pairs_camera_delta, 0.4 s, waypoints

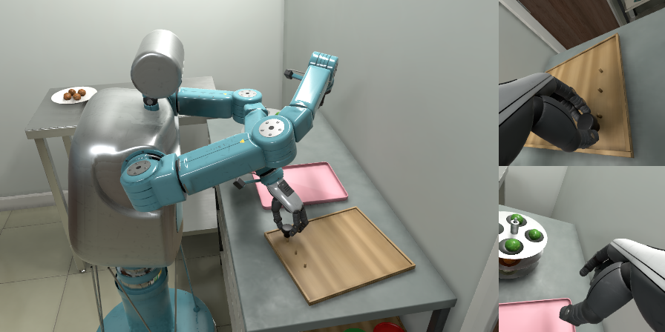R 189 -162 1294, -17 78 60, 43 -49 76, 37, tips 15 11 125, 15 82 125, 6 43 74. L 102 167 1136, 2 84 54, -81 -30 50, 25, tips 15 -26 124, 22 -65 125, 4 -66 125. Base. Camera 793, -2 -84 -54

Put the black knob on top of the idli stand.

R: position x=+0 y=+0 z=+0 grip=+1 thumb thumb_x=+0 thumb_y=+0 thumb_z=+0 index index_x=+0 index_y=+0 index_z=+0 middle middle_x=+0 middle_y=+0 middle_z=+0 | L: position x=-3 y=-67 z=-14 rotation rx=-0.1 ry=-3.4 rz=-2.2 grip=-15 thumb thumb_x=+1 thumb_y=-11 thumb_z=-3 index index_x=-1 index_y=+7 index_z=-2 middle middle_x=+0 middle_y=+2 middle_z=-1
